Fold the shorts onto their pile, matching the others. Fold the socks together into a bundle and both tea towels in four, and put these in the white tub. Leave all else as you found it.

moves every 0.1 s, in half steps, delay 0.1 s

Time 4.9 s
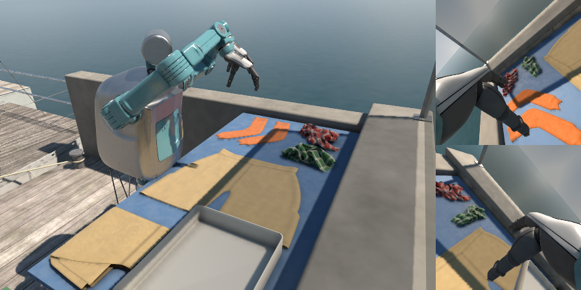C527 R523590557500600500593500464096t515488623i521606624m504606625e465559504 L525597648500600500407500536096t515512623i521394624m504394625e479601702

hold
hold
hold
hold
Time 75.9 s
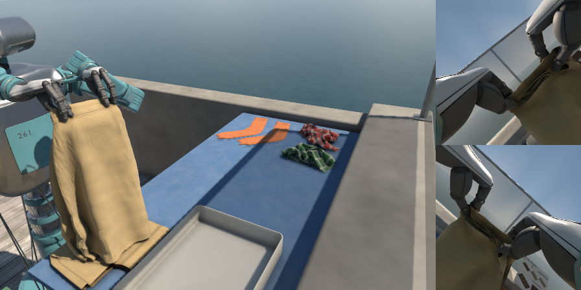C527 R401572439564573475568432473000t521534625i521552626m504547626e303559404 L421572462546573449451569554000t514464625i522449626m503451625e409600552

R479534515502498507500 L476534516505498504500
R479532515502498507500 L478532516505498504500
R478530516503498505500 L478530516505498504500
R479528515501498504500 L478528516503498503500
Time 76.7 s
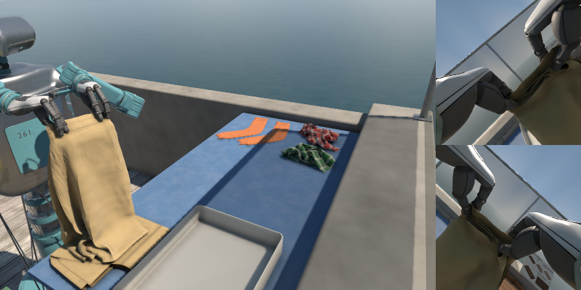C527 R392585445559578478573437473000t521534625i521552626m504547626e302563403 L411585468544578455446563556000t514464625i522449626m503451625e408607554

R493508504501498502500e495492503 L492508506
R495504503e494494500
hold
hold
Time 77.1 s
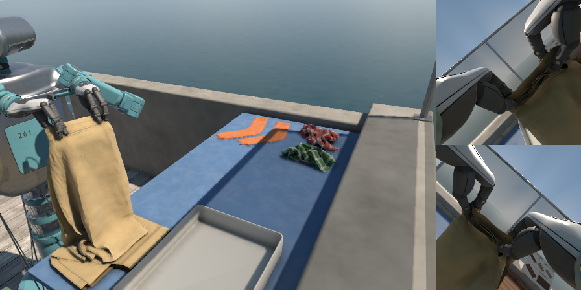C527 R391587446558578479574438473000t521534625i521552626m504547626e301563403 L410587469544578456446562556000t514464625i522449626m503451625e408607555

hold
hold
hold
hold
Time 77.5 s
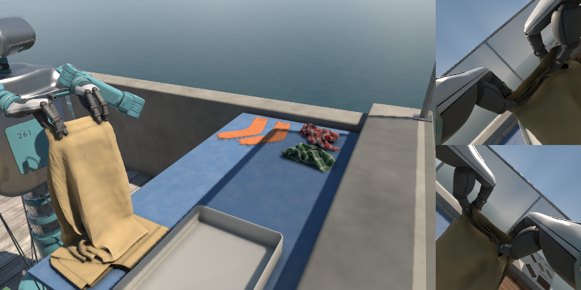C527 R391587446558579479574438473000t521534625i521552626m504547626e301562403 L410587469544578456446562556000t514464625i522449626m503451625e408607555

hold
hold
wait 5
R502496499 L502496501
R504492499 L504492499
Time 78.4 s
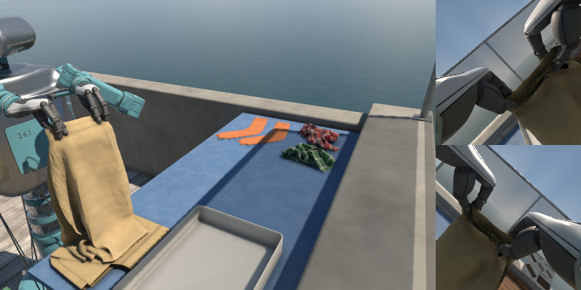C527 R391587446558579479574438473000t521534625i521552626m504547626e301562403 L410587469544578456446562556000t514464625i522449626m503451625e408607555

R507486498498502499500 L507488498
R509482497499502498500 L509484497498500499500
R512478495 L514480496496500499500
R514476494499500498500 L516476494497502497500
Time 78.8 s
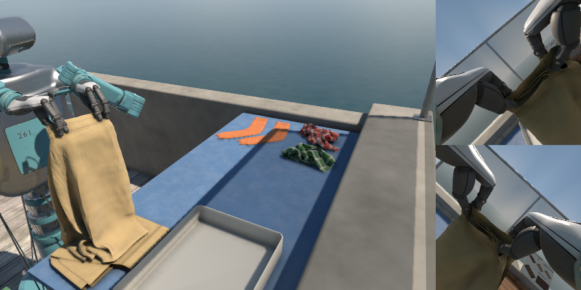C527 R393584445559578479573437473000t521534625i521552626m504547626e302561403 L412584469544578455446563556000t514464625i522449626m503451625e409605554

R518472495497500495500 L518472495497502497500
R521468494497502495500 L521470494497500497500
R521466494497502495500 L523468494497500497500
R521466492497502495500 L523468494497502497500
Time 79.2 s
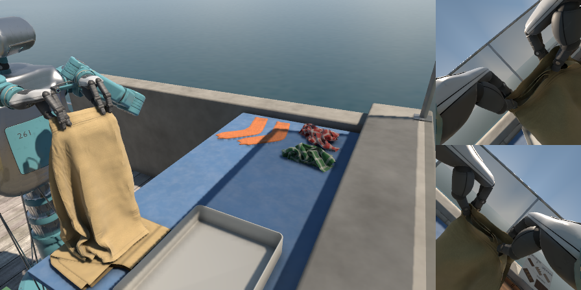C527 R397578444561576477571435473000t521534625i521552626m504547626e304559404 L416578467545576453448565555000t514464625i522449626m503451625e410602554

R523466492497502495500 L523468494495502496500
R523466494497502495500e510484509 L525468493
R523466494497502495500e510484509 L527464493497500497500
R525464493499500496500e508486509 L528462492495502496500
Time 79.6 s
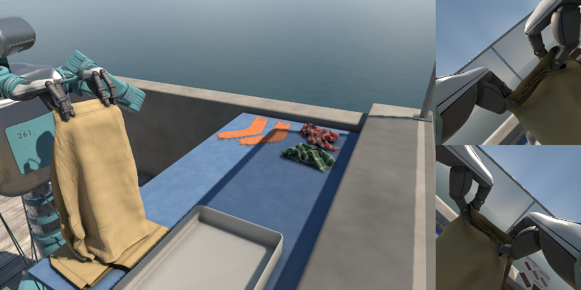C527 R402571443563573475569432474000t521534625i521552626m504547626e306557406 L421571466546574451449567554000t514464625i522449626m503451625e410598554

R528462492499500496500e512488510 L529462492495502496500
R529460492497502495500e514486510 L531462493497502497500
R527464493497502495500 L529464494497502497500
R523472494499502496500 L523472494
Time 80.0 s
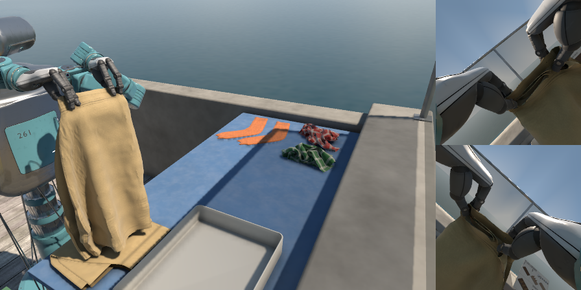C527 R408563441565571473566430474000t521534625i521552626m504547626e309554408 L428563464547572448452570553000t514464625i522449626m503451625e411594554

R513484498 L514484496499500498500
R502496501 L504498501
R492512506500500500500 L494512507500500500500
R487526509499500502500 L487526509501500502500
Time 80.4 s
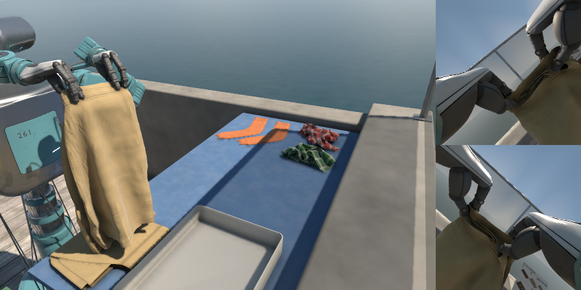C527 R410560441566570473565429473000t521534625i521552626m504547626e310554409 L430560464548571448453571552000t514464625i522449626m503451625e411594554

R482536511501500504500 L482538511
R478540512 L479542515503500503500
R477542514503500505500e495506494 L476542516503500503500e502520515
R477538514 L477538514505500504500
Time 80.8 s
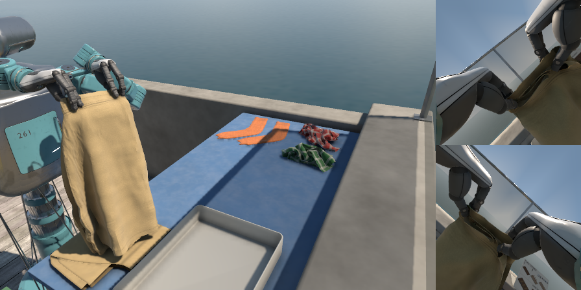C527 R407567443564572474567430473000t521534625i521552626m504547626e309556408 L427567466546572448451569553000t514464625i522449626m503451625e411598556

R479532515502500507500 L479534515505500504500
R480532513503500509500 L479530515507498506500
R479530515503498509500 L477530514507498506500
R477528514504498507500 L477528514507498506500
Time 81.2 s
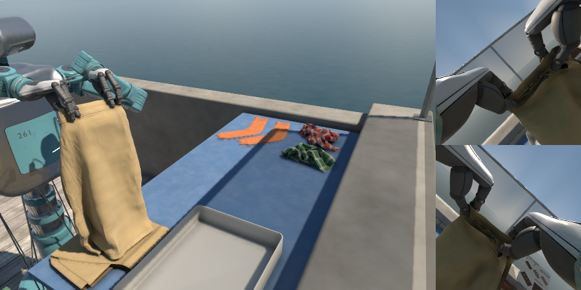C527 R402575446561575475570434472000t521534625i521552626m504547626e309557407 L422575469545575451449566555000t514464625i522449626m503451625e411602558

R477528514504498507500 L476528516508498507500
R479528515503498509500 L476528516508498507500
R480528513503498509500 L477528514507498506500
R480528513503498509500e496498499 L477528514507498506500
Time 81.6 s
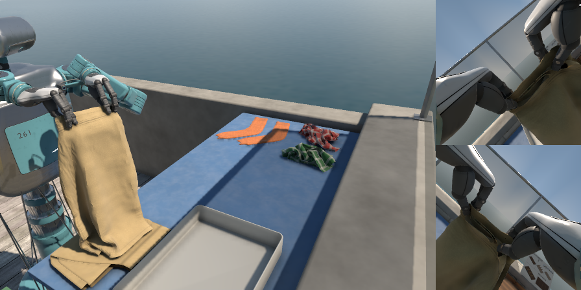C527 R398581449557579478574439472000t521534625i521552626m504547626e309559406 L417581472542579456445561558000t514464625i522449626m503451625e410604558

R480528511503498509500 L477528514508498509500
R482528511503496511500 L478530512508496509500
R483530509503496511500 L480532513510496509500
R483530509503496511500 L480530511510496509500
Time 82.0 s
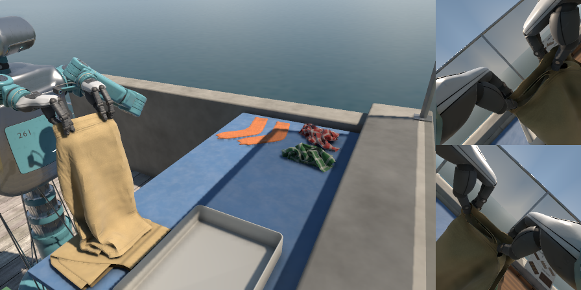C527 R393588452551584482579446472000t521534625i521552626m504547625e308559406 L411589475538584462440554559000t514464625i522449626m503451625e409607557

R485532508505496512500 L480530511510494509500
R485532508504494514500 L480532513510494509500
R486532506504494514500 L480532511510494509500
R486532506505494512500 L480532511510494509500
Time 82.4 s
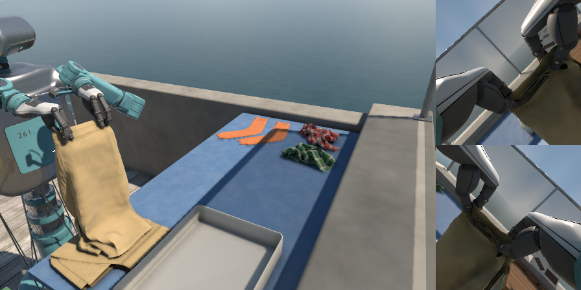C527 R389595454544589486585454474000t521534625i521552626m504546625e307562405 L407596478533589469435545561000t514465625i522450626m503451625e408609555

R488532507505494512500e495504496 L483532509510496509500e497504495
R488532505502496513500 L483532509510496509500e504496501
R490534505502496513500 L485534508508494509500e507490506
R490536505503494511500 L487534509508494509500e508488509
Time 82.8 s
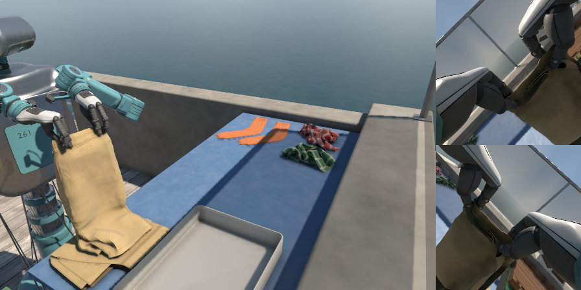C527 R386603455536593490590463476000t521534625i521552626m504546625e307563404 L403603480528593476430537561000t514465625i521450626m503451625e408609555

R491536503503494509500 L487536509508494509500e507488511
R491536503503494511500 L486536506506496508500e508488509
R491532502501496511500 L488532507506496508500e508486509
R493528502502496509500 L492528506506496508500e508484509
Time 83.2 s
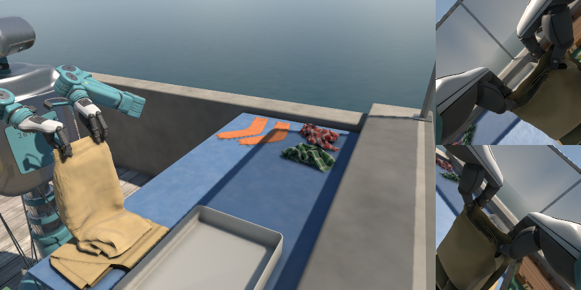C527 R384610456530595493593469479000t521534625i521552626m504546625e306565403 L400610482524595481426531560000t514464625i522450626m503451625e409607557

R495524503502496507500 L493524504505496506500e507486506
R496522501 L493520502503498505500e505492506
R498516499501498504500 L495514503503498505500e503492503
R500510500 L497510503e503490503
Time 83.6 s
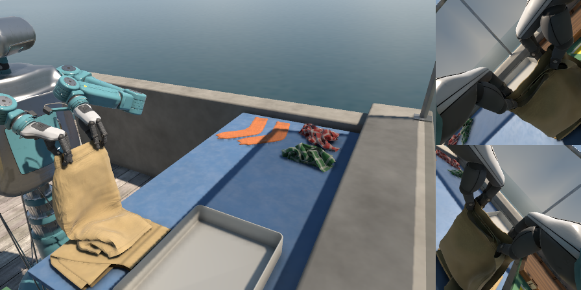C527 R383615457525597495595474481000t521534625i521552626m504546625e306568403 L398615483520597484423526559000t514464625i522450626m503451625e410604558

L499506502
hold
R498500499
hold
hold
